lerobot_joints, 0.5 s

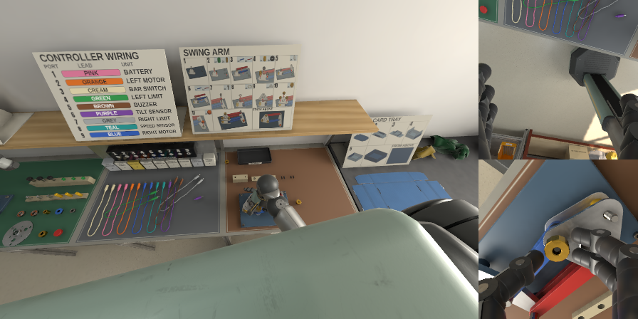R joints -18 7 -17 117 10 -97 -31, 335 -166 886, 1 0 -100, 77 64 0, 28, tips 0 -24 145, 23 21 146, 0 22 146, -23 102 130. L joints 9 139 5 117 -77 50 -148, 361 429 1403, 0 0 -100, 0 -100 0, 126, tips 0 76 145, 23 -74 147, 0 -74 147, -23 -74 147. Torso joints 924. Base. Head -13 56. Camera 122 -14 1639, 54 -13 -83, -22 -97 0
{"right_j1.pos": -18.5, "right_j2.pos": 7.4, "right_j3.pos": -17.4, "right_j4.pos": 117.5, "right_j5.pos": 9.7, "right_j6.pos": -97.4, "right_j7.pos": -30.7, "right_grip.pos": 22, "right_thumb_x.pos": 0.0, "right_thumb_y.pos": -24.1, "right_thumb_z.pos": 144.7, "right_index_x.pos": 23.0, "right_index_y.pos": 21.4, "right_index_z.pos": 146.2, "right_middle_x.pos": 0.0, "right_middle_y.pos": 21.8, "right_middle_z.pos": 146.4, "right_ring_x.pos": -23.0, "right_ring_y.pos": 102.0, "right_ring_z.pos": 129.6, "left_j1.pos": 9.0, "left_j2.pos": 138.9, "left_j3.pos": 5.4, "left_j4.pos": 117.2, "left_j5.pos": -77.0, "left_j6.pos": 49.6, "left_j7.pos": -148.4, "left_grip.pos": 100, "left_thumb_x.pos": 0.0, "left_thumb_y.pos": 75.7, "left_thumb_z.pos": 144.9, "left_index_x.pos": 23.0, "left_index_y.pos": -74.0, "left_index_z.pos": 146.5, "left_middle_x.pos": 0.0, "left_middle_y.pos": -74.0, "left_middle_z.pos": 146.5, "left_ring_x.pos": -23.0, "left_ring_y.pos": -74.0, "left_ring_z.pos": 146.5, "t1.pos": 924.3, "forward.pos": 0.0, "left.pos": 0.0, "turn_left.pos": 0.0, "pan.pos": -13.0, "tilt.pos": 55.9}

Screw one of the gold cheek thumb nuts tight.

{"right_j1.pos": -18.0, "right_j2.pos": 7.0, "right_j3.pos": -17.2, "right_j4.pos": 117.1, "right_j5.pos": 9.8, "right_j6.pos": -98.1, "right_j7.pos": -30.7, "right_grip.pos": 14, "right_thumb_x.pos": 0.0, "right_thumb_y.pos": -18.2, "right_thumb_z.pos": 144.6, "right_index_x.pos": 23.0, "right_index_y.pos": 15.4, "right_index_z.pos": 146.2, "right_middle_x.pos": 0.0, "right_middle_y.pos": 15.8, "right_middle_z.pos": 146.4, "right_ring_x.pos": -23.0, "right_ring_y.pos": 101.7, "right_ring_z.pos": 129.9, "left_j1.pos": 9.0, "left_j2.pos": 138.9, "left_j3.pos": 5.4, "left_j4.pos": 117.2, "left_j5.pos": -77.0, "left_j6.pos": 49.6, "left_j7.pos": -148.4, "left_grip.pos": 100, "left_thumb_x.pos": 0.0, "left_thumb_y.pos": 75.7, "left_thumb_z.pos": 144.9, "left_index_x.pos": 23.0, "left_index_y.pos": -74.0, "left_index_z.pos": 146.6, "left_middle_x.pos": 0.0, "left_middle_y.pos": -74.0, "left_middle_z.pos": 146.5, "left_ring_x.pos": -23.0, "left_ring_y.pos": -74.0, "left_ring_z.pos": 146.5, "t1.pos": 924.3, "forward.pos": 0.0, "left.pos": 0.1, "turn_left.pos": 0.0, "pan.pos": -12.9, "tilt.pos": 55.9}
